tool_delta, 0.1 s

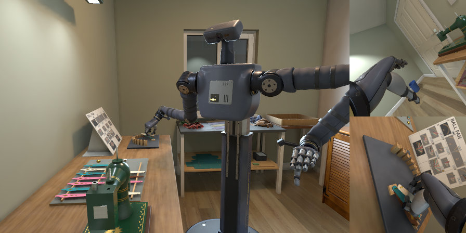R -197 416 1693, -17 97 18, -74 0 -68, 6, tips 17 32 107, 18 61 108, 6 44 69, -10 41 62, -21 40 56. L 394 306 690, -43 70 -57, 42 72 56, 96, tips 15 12 123, 21 -106 124, 4 -106 125, -13 -107 122, -28 -104 102. Base. Camera 459, 0 16 99, 100 1 0

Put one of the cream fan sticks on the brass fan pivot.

R503500510500496500498t500501499i501498499m500500500r500500499l500500500 L500500500
